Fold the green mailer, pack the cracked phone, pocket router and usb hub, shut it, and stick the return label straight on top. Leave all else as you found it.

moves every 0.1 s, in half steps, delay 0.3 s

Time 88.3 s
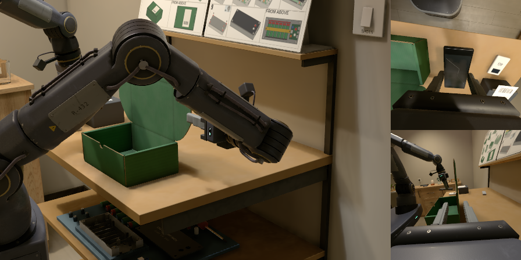C517 R498584548440500580580504560036e474535481 L423595616515598512440499580057e372503551

L575506431503502493500e528522456
L572518437503502493500e535526463
L556524454
L538524470
L520514487
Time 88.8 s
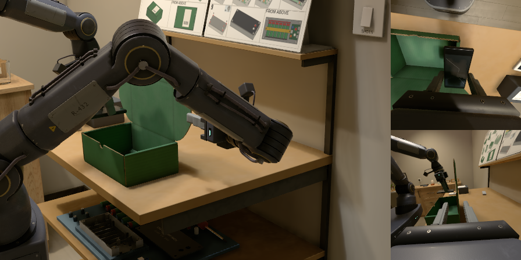C517 R498584548440500580580504560036e474535481 L441594598519597514441499581057e377508539

hold
hold
L496498501
hold
hold
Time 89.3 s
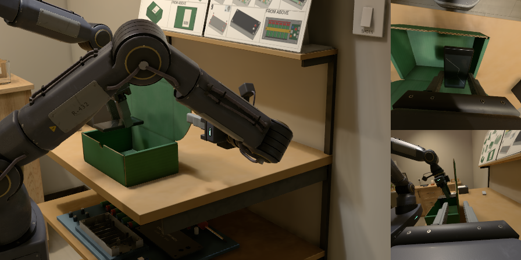C517 R498584548440500580580504560036e474535481 L451599590521597515442500581057e383512535

hold
L496498503
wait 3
L496534501
L496572503
L498588502
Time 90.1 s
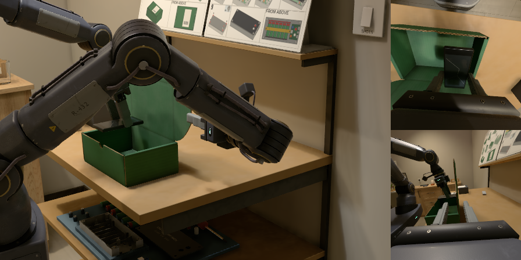C517 R498584548440500580580504560036e474535481 L450599591521597515442500581057e383512536

L498582500e544522510
L494558503
L493534505
L494518503
L496512501500500500510
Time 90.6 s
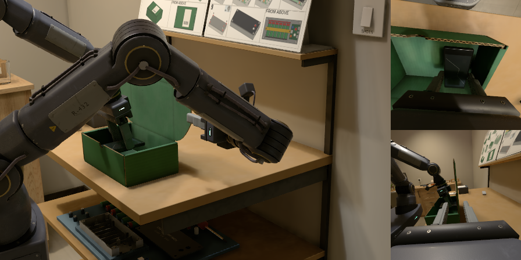C517 R498584548440500580580504560036e474535481 L450618591520597515442500581057e392516538

L498504500500500500504
L498500500
hold
hold
hold
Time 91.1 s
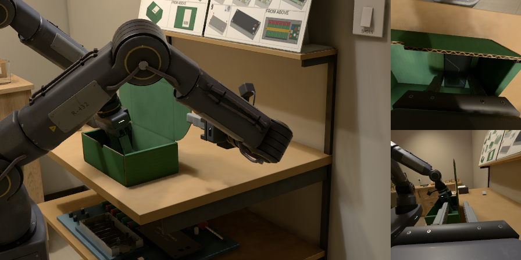C517 R498584548440500580580504560036e474535481 L450622592521597515442500581057e394517540

L498494500
L498472500
L498446500
L498418498
L498404500e457482482
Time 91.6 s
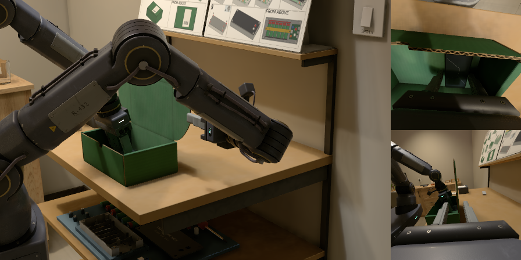C517 R498584548440500580580504560036e474535481 L450622592521597515442500581061e393517540

L489398508e456480490
L475410522498500502507e458478504
L450444543497500505500
L430478562497500507511
L421498572495500507500
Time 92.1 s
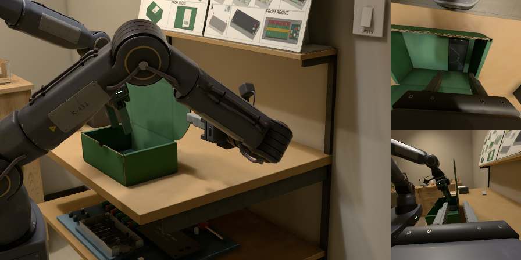C517 R498584548440500580580504560036e474535481 L448599592521597515442500581061e380510537

L418502574495502507505e483480553
L419502572495502507500
L419502570497500507500
L417504570499500504500
L416510566500502502500
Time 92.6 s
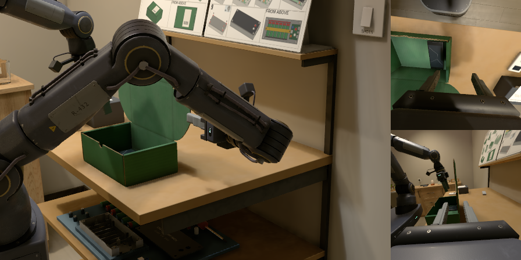C517 R498584548440500580580504560036e474535481 L430594609516598510443501582077e374504550

L418516564502502498500e468488547
L418520560503502495503e462490546
L416522560505504493500e452492549
L418522560507504493500e449494552
L424528563507506493500e448498562
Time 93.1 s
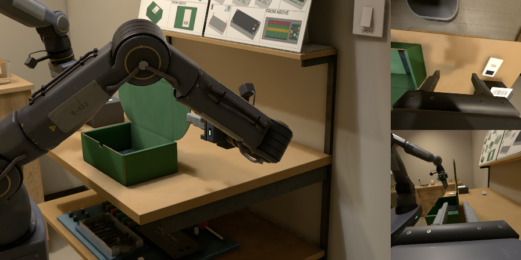C517 R498584548440500580580504560036e474535481 L411597626514599509444501583077e367501561

L440532563505508493500e457504571
L472532559503508495500e493510564
L507526550504508499500e541512547
L522524543502508500500e564516541
L520522544500508500500
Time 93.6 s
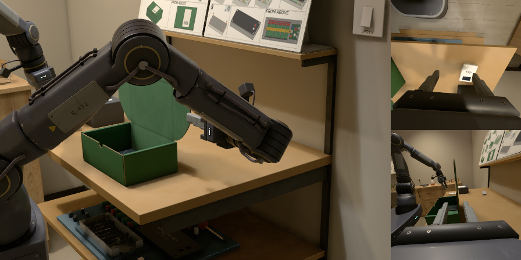C517 R498584548440500580580504560036e474536481 L391604642522597512448501586080e353500578

L513512547
L508506539500502500500
L503500518
hold
hold
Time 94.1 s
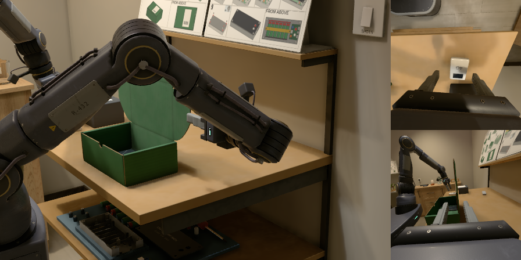C517 R498584548440500580580504560036e474535481 L394610655523597511454500589080e365504590

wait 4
L500498498
hold
hold
hold
L504520499
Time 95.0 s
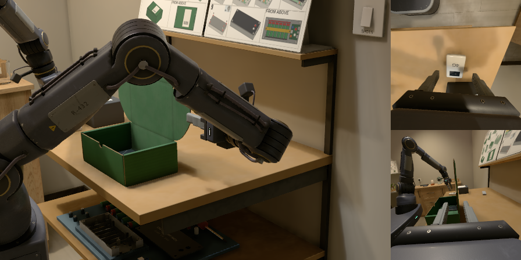C517 R498584548440500580580504560036e474535481 L395610658523597512454500589080e366505591

L510540501
L510548503
L508544503
L504536501
L502524500
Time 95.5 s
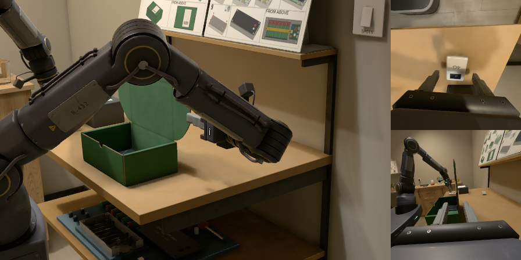C517 R498584548440500580580504560036e474535481 L397616658523597511455500589080e369507593

L500512500
hold
hold
L498498498500500500460
L498498498500500500460
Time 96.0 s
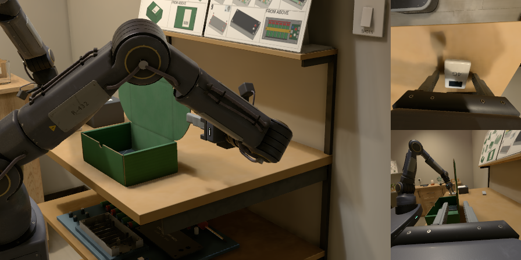C517 R498584548440500580580504560036e474535481 L398623658523597512454500589080e373510598

L498498498500500498460
L500498498500500498460
L498500500500500500460
L500500500500500500490
L498500500500500500490
L498500498500500500490
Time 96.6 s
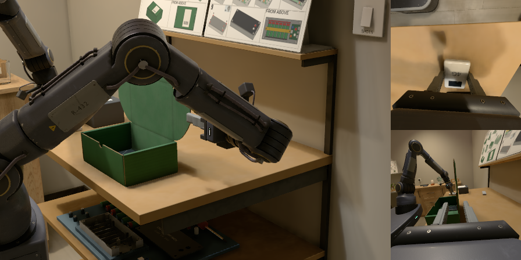C517 R498584548440500580580504560036e474535481 L398623658523597511454500589055e372510598

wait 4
L496472499
L493446493e483480464
L488434469502498500500
L482438446
L478452445500496500500
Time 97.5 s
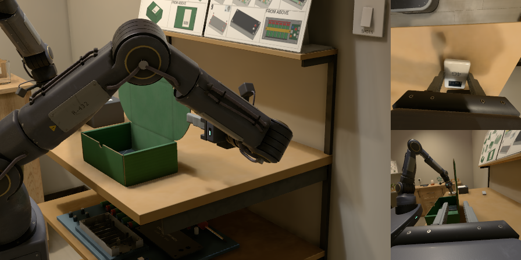C517 R498584548440500580580504560036e474535481 L397619658523597511454500589055e371509597

L480466456498492500500e438482464
L481472462498490502500e434488473
L481474464500492502500e434492475
L507472452498492502500e473492463
L544468439495492505500e523492448
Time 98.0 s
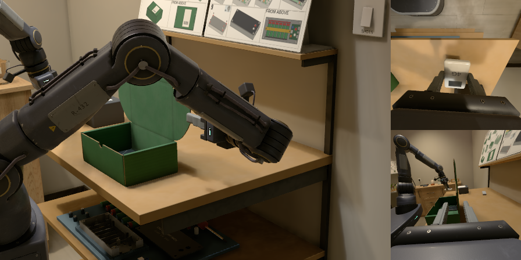C517 R498584548440500580580504560036e475536481 L392606645522597513450500586055e353501582

L571468433495494509500e554494442
L580470434495496509500e561500447
L580474436493496507500e558504453
L581476432493498505500e554508454
L577482431496498503500e542510454
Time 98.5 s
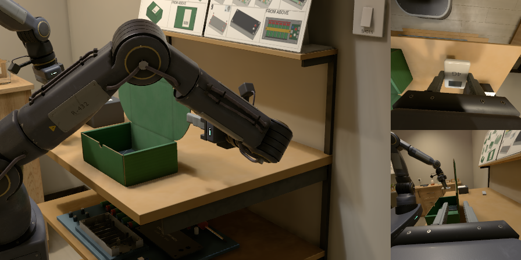C517 R498584548440500580580504560036e475535481 L404598631516598511444499583055e357499569

L574486423e533510451
L569492419502500498500e525510448
L565494418503500495500e519510447
L563496416503500493500e516512445
L563496416501500494500e518516445
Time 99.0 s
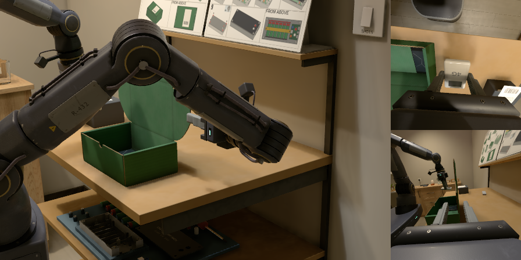C517 R498584548440500580580504560036e474535481 L425594611513599510443499582055e368502555

L563496416501498494500e521518447
L567496414503498493500e521522447
L563496416503500495500e521524451
L563498418503500495500e523526450
L565504420501500494500e530530453
